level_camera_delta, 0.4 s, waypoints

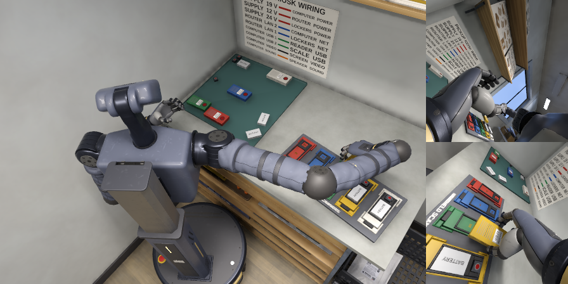R 376 1060 609, 0 100 1, -59 -1 81, 51, tips 15 13 124, 24 79 125, 7 79 125, -10 43 56, -22 42 51. L -285 873 791, 72 -38 -59, -48 34 -81, 52, tips 15 -14 124, 21 -80 125, 4 -80 125, -12 -81 122, -27 -83 109. Base. Camera 1154, -12 80 58, 99 15 0

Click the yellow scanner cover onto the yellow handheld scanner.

R515517425498487500485t504542487i498476495m499478493r500500500l500500500 L500500500500499500500t500501500i500501500m500500500r500500500l499499501 B500500500
